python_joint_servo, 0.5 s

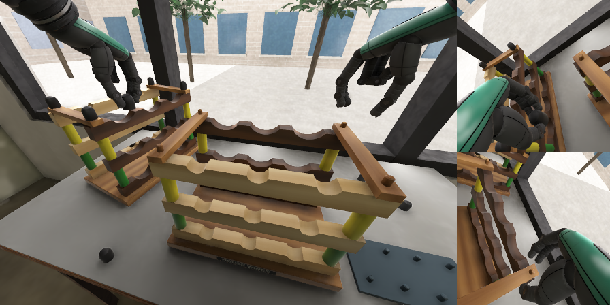R joints 149 68 -98 106 106 -81 16, 496 -247 1111, 1 -1 -100, 90 43 0, 41, tips 14 19 125, 24 75 125, 6 74 125, -10 40 66, -21 39 60. L joints 133 56 -84 99 90 -85 33, 558 209 1103, 0 0 -100, -98 20 0, 17, tips 15 -30 124, 24 -63 125, 6 -62 125, -10 -42 56, -22 -42 51. Torso joints 148. Base. Head -1 20. Camera 207 -2 1203, 83 -2 -56, -2 -100 0
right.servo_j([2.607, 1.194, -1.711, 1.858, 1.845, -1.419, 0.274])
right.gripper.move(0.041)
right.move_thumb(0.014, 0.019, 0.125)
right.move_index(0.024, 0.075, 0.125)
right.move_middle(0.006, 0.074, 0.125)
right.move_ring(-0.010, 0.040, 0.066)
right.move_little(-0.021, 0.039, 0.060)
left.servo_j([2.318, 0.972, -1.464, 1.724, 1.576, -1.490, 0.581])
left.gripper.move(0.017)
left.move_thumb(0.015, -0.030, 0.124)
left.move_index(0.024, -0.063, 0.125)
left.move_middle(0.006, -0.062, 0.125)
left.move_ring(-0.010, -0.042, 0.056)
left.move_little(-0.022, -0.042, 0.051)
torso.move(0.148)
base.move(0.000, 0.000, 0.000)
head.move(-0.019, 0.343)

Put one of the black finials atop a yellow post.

right.servo_j([2.611, 1.193, -1.708, 1.857, 1.847, -1.423, 0.276])
right.move_thumb(0.015, 0.018, 0.124)
right.move_middle(0.006, 0.075, 0.125)
right.move_little(-0.021, 0.039, 0.059)
left.servo_j([2.293, 0.574, -1.506, 1.467, 1.505, -1.430, 0.723])
left.gripper.move(0.003)
left.move_thumb(0.016, -0.044, 0.120)
left.move_index(0.023, -0.056, 0.123)
left.move_middle(0.005, -0.055, 0.122)
left.move_ring(-0.010, -0.042, 0.057)
left.move_little(-0.021, -0.042, 0.051)
torso.move(0.147)
